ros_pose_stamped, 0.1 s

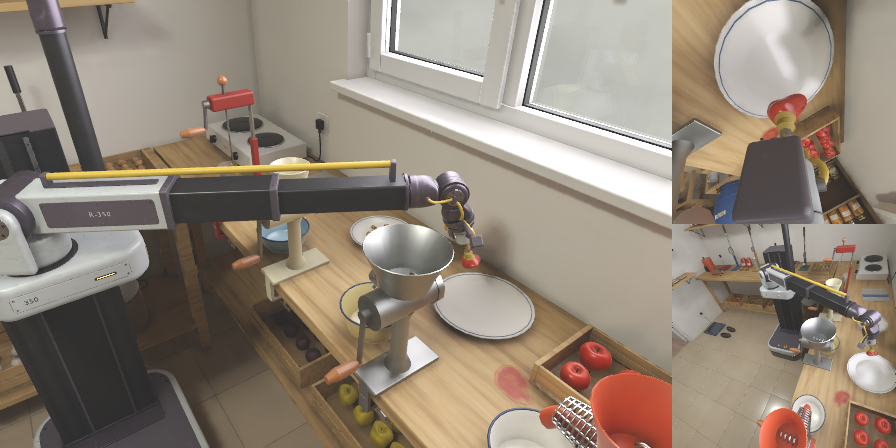R 591 846 1010, 19 29 -94, 16 94 32, 0. Camera 1165 73 1669, -70 48 -53, 56 83 -1
pose: {position: {x: 0.5909, y: 0.8461, z: 1.0101}, orientation: {x: 0.092, y: 0.980, z: 0.154, w: 0.081}}
gripper: {position: 0.0000}

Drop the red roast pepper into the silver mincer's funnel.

pose: {position: {x: 0.5908, y: 0.8426, z: 1.0180}, orientation: {x: 0.092, y: 0.979, z: 0.161, w: 0.085}}
